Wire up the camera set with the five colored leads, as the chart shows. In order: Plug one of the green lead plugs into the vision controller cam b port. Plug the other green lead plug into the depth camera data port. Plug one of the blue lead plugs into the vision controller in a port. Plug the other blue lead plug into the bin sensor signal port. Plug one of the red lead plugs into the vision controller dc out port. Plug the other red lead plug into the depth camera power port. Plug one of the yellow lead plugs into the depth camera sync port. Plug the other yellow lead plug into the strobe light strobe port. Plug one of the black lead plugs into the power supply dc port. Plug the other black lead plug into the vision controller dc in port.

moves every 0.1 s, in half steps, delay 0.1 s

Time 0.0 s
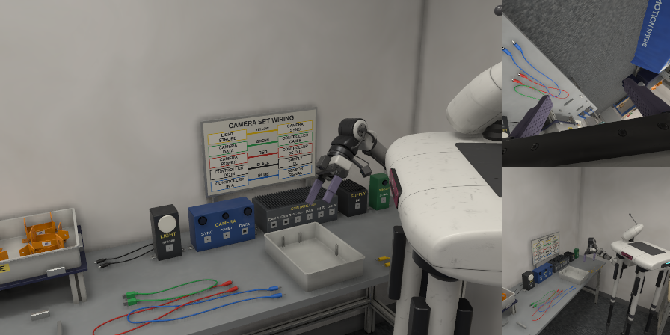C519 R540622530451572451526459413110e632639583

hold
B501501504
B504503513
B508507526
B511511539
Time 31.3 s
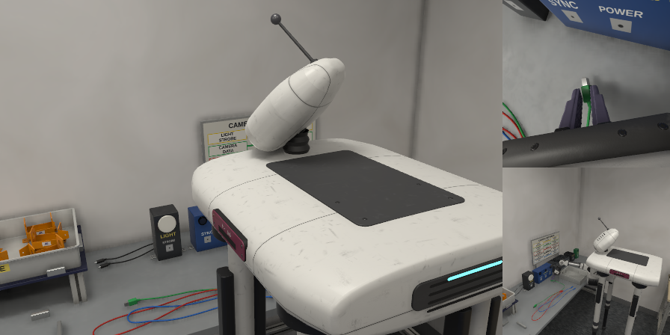C519 R476700612446584506551527582014e571662546

hold
hold
R502488504507502497500e506482499
R502478505514506492500
R504476509520510487500
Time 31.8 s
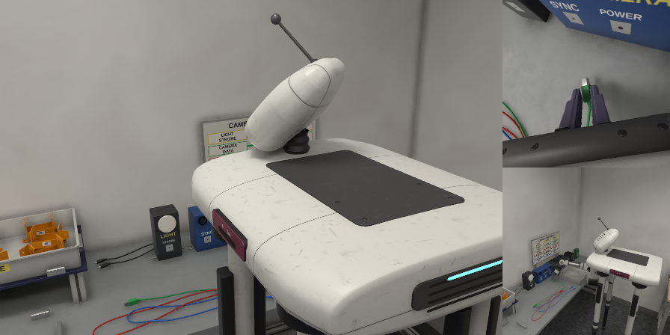C519 R476698612447584508551525582014e572660546

R503480512525512482500
R503484516526512480500
R505486515528514479500
R505490517527514477500
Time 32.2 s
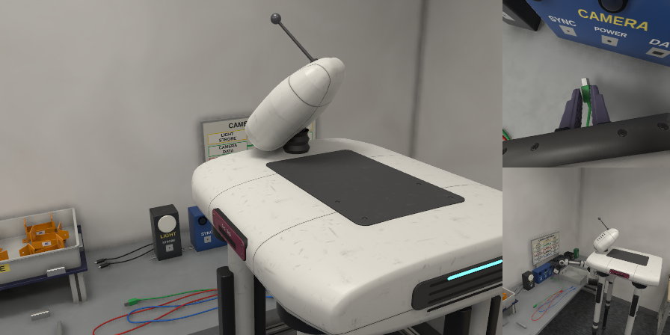C519 R477694614457587524559507580014e573653546

R505490517527514477500e492458512
R505492517524514476500
R505494517524514476500
R505496515524512476500
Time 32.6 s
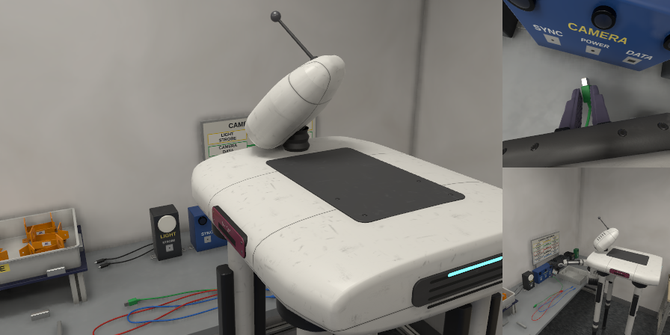C519 R478692618475586545566481573014e571644549

R506494515525512473500
R506492515524514474500e466470526
R507494516523514472500
R506496515521514473500
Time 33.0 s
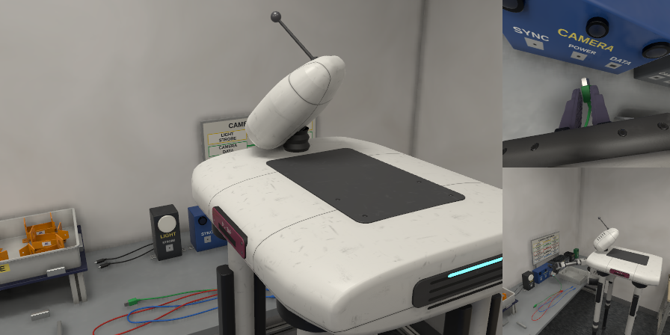C519 R480691622499577564566453558014e565639554

R506494515521514473500
R506496515520514471500
R506496515519514470500
R506494513519514470500e440482529
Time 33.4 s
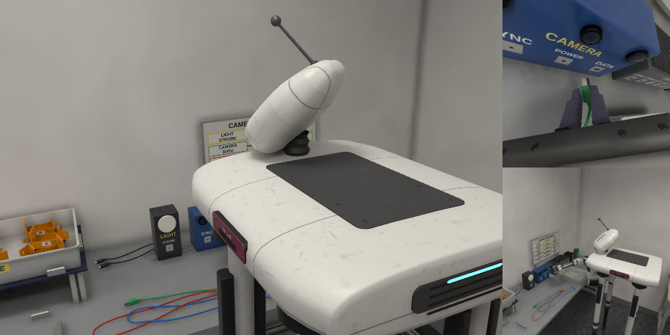C519 R481690625518566573561435545014e555635560

R505494511519514470500e442484526
R505494511517514470500e441494524
R505496511517514469500e442500522
R505496511515514469500e438498519
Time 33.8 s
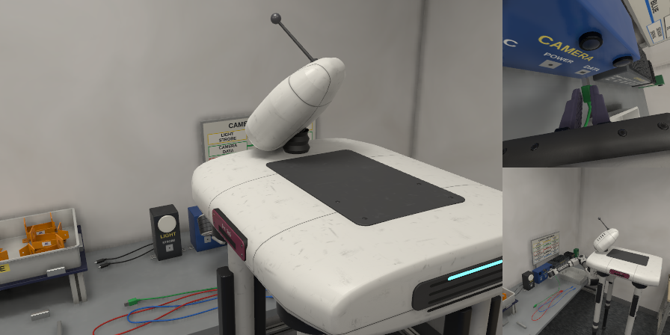C519 R482688628541547579546415526014e542633565

R504496509514514472500
R504494509512510477500
R502496505508506483500
R503500501503504492500
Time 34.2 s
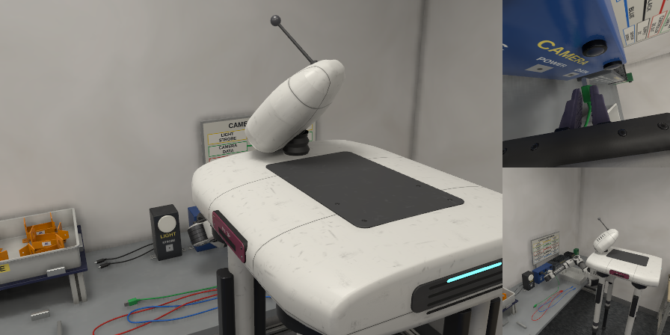C519 R483687631556528578529405513014e531633569

R500500500
hold
hold
R507518506
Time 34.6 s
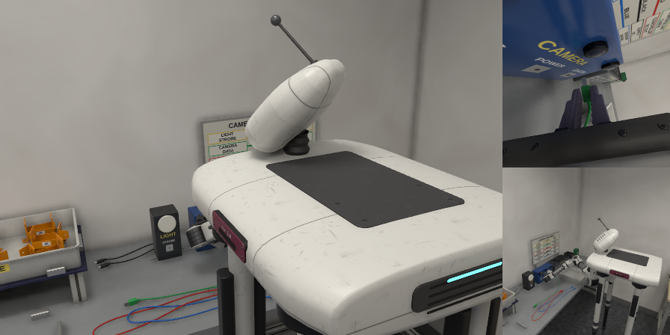C519 R483687631558525577526404511014e529634569

R515536513497500499500
R521544517
R519542518
R512532517
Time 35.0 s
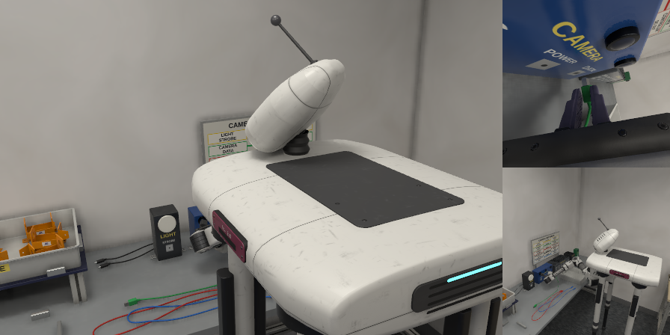C519 R487694634558526577526404512014e530637569

R505518515e495506502
R500506509
R499500503
hold
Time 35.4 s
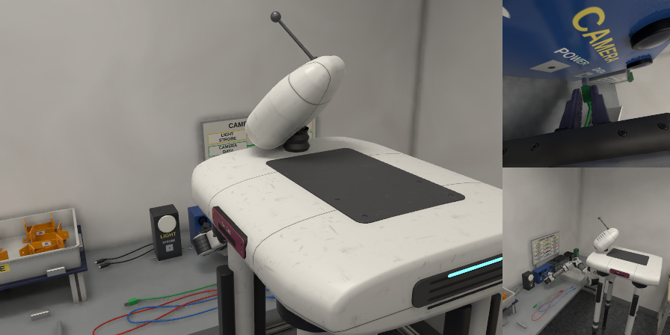C519 R488698636558526577526404512014e529639569

hold
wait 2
R499500503
R499500507
R498500510501498497500
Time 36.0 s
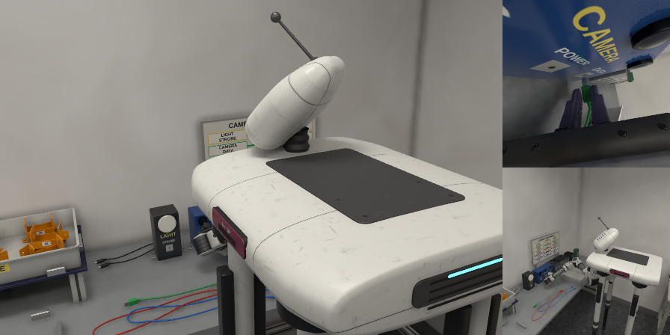C519 R488698636558526577526404512014e529639569

R496500511501496497500
R496500511501494497500
R494500511501494497500
R495500513501494497500
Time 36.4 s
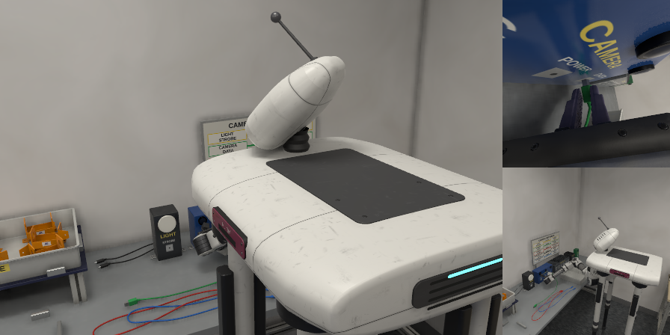C519 R487698638557524578524404512014e529639569

R495500513502494499500
R495500513
hold
R498500510500496500500
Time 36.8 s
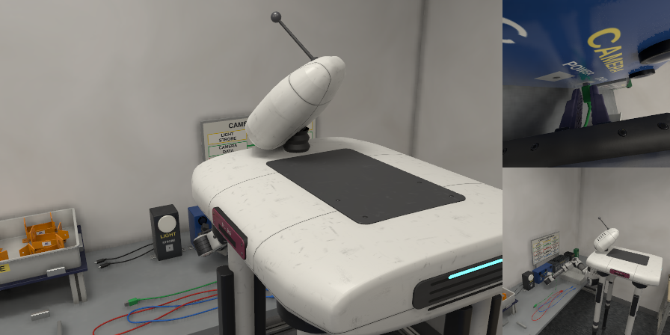C519 R486698639556523580522403512014e528639569

hold
R499500512501496502517
hold
hold
hold
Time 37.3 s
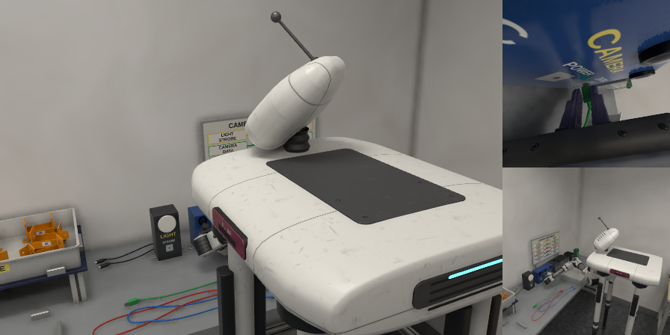C519 R486698639556523580522403513014e528639569

hold
hold
hold
R499498498496502506500
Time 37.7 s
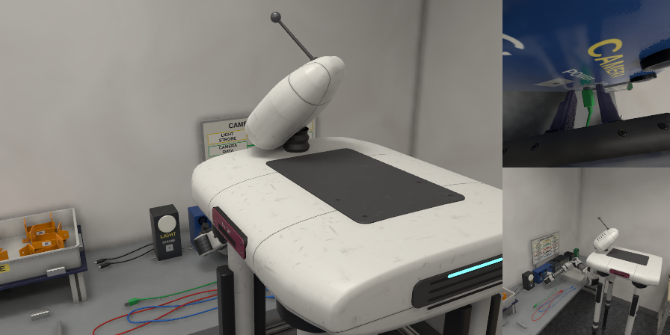C519 R486698641554523581523403512031e528639569

R498496496493504514500
R498492496490506522500
R498492495488508527500
R498490495488506532500
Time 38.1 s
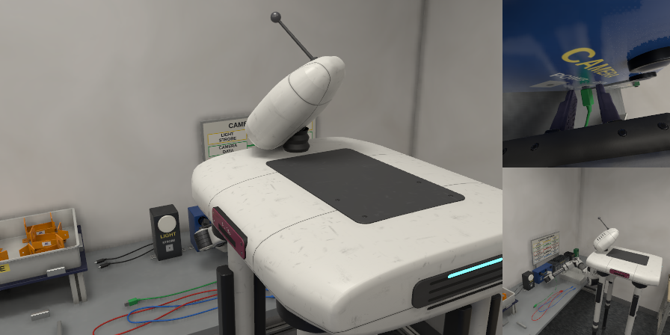C519 R486697640554532578532407516031e531639569

R498492496487504534500
R500494500487502534500
R501494502489498534500
R503494501489496534500
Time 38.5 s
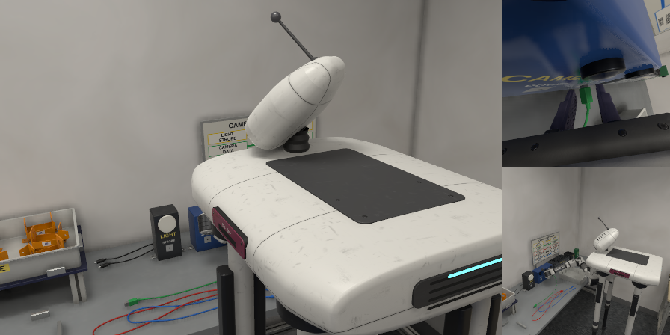C519 R485695639548550573552417522031e539639567

R503492501489496534500
R503492501489498534500
R503492501489498534500e542494481
R503494501489498534500e541494480
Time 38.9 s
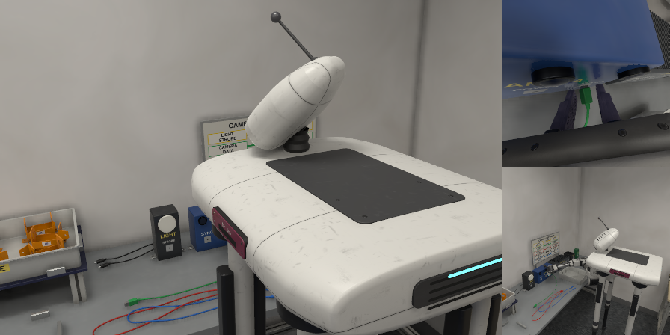C519 R486694640532566568570435530031e550642563

R504494500489498534500
R505496502489498534500
R508498503489498534500
R508498503487500534500
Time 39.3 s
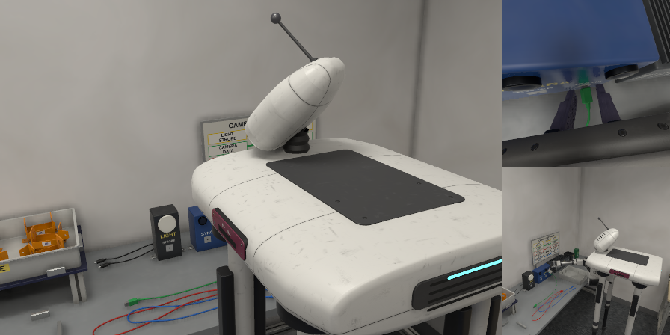C519 R487692640510578561584460537031e558643558

R507498501487500534500
R507496501489500534500e531526475
R508496503491500530500
R505496502493500523500
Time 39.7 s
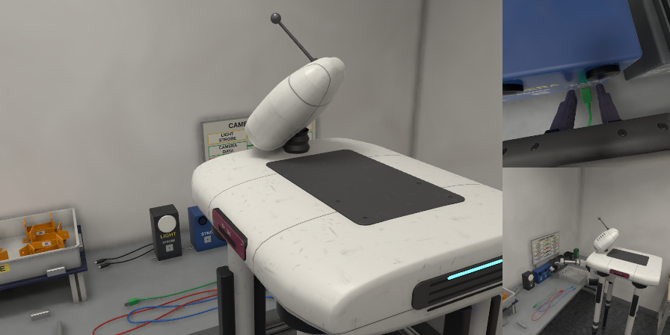C519 R488692640490584554591486539031e565649553

R503498501495500518500
hold
hold
R500500500
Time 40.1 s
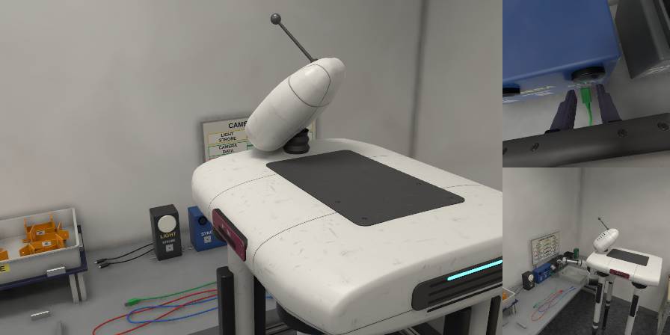C519 R489691640479584550592500539031e568653551

hold
R500502500
R499514498
R498530495
R498536495e499514498
